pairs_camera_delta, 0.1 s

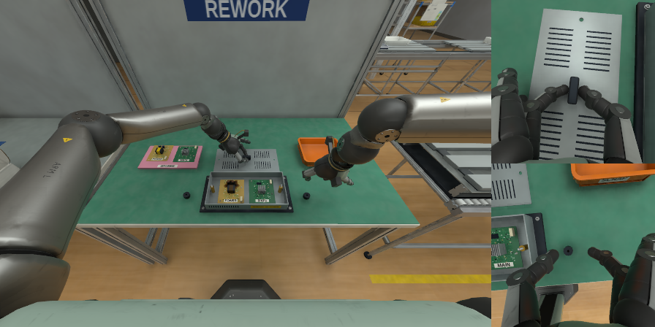R 252 51 572, 4 37 93, 100 -1 -4, 44, tips 0 -31 145, 23 100 131, 0 30 147, -23 102 129. L 0 -31 775, 56 49 66, 4 79 -62, 13, tips 0 17 144, 23 -86 142, 0 -14 146, -23 -81 144. Base. Head 0 48. Camera 578, 0 -67 -75

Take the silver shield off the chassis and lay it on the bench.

R: position x=+0 y=+0 z=+0 grip=+1 thumb thumb_x=+0 thumb_y=+0 thumb_z=+0 index index_x=+0 index_y=+3 index_z=-3 middle middle_x=+0 middle_y=+0 middle_z=+0 ring ring_x=+0 ring_y=+1 ring_z=+0 | L: position x=+0 y=+0 z=+0 grip=+13 thumb thumb_x=+0 thumb_y=+8 thumb_z=+1 index index_x=+0 index_y=-9 index_z=-6 middle middle_x=+0 middle_y=-6 middle_z=+0 ring ring_x=+0 ring_y=-17 ring_z=-11 | base forward=+0 left=+0 turn_left=+0.0
